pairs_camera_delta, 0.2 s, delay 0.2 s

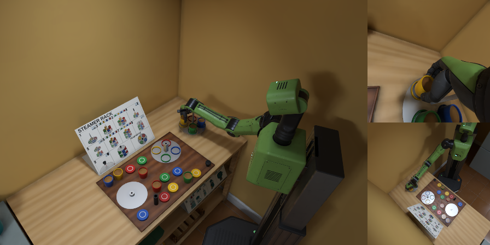R 2 -30 1754, -4 72 69, -24 -67 70, 45, tips 15 16 124, 24 75 125, 6 76 125, -10 43 56. Base. Camera 1259, 4 -73 -69

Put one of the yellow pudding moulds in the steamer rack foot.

position x=-1 y=+4 z=+5 rotation rx=+0.6 ry=-1.4 rz=-1.8 grip=-15 thumb thumb_x=+1 thumb_y=+23 thumb_z=-4 index index_x=-1 index_y=-11 index_z=-2 middle middle_x=+0 middle_y=-11 middle_z=-3 ring ring_x=+0 ring_y=+0 ring_z=+0 | base forward=+0 left=+0 turn_left=+0.0
